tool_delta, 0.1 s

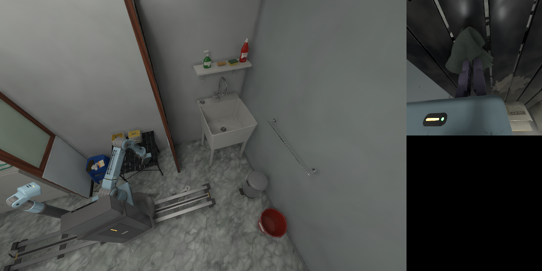R -655 1580 835, 0 100 0, -96 0 -30, 6. Base. Camera 2057, 0 80 60, 100 0 0

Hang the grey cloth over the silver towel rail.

R500500485500500500494 B500500500
